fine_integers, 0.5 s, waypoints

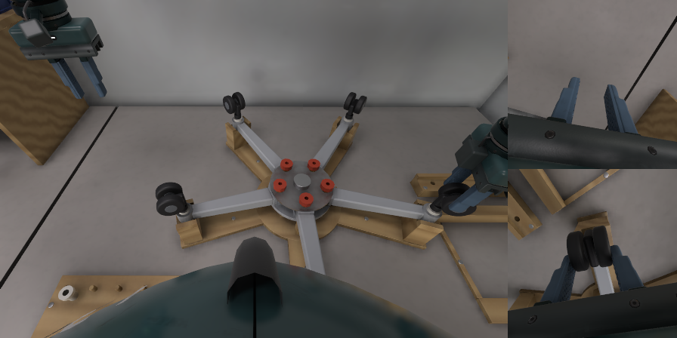R 361 -373 167, 3 -1 -100, -95 31 -3, 45. L 535 331 273, 0 0 -100, -15 99 0, 33. Base. Head 0 49. Camera 105 1 528, 66 0 -75, 0 -100 0
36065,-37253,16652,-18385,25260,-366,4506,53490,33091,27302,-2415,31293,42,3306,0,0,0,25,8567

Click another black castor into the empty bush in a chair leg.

36027,-37237,15769,-18407,25305,-358,3396,53599,33001,27188,-2416,31313,64,3306,5,15,3,28,8566
